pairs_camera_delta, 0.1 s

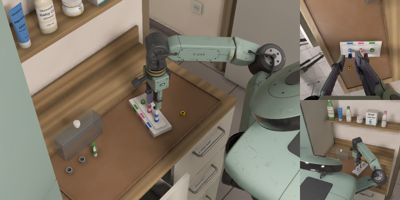R 19 5 1505, 0 67 74, -48 -65 59, 28. Base. Camera 1260, 0 -67 -74

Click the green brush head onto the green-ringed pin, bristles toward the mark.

position x=-38 y=+4 z=-29 rotation rx=-0.2 ry=-4.7 rz=-5.6 | base forward=+0 left=+0 turn_left=+0.0
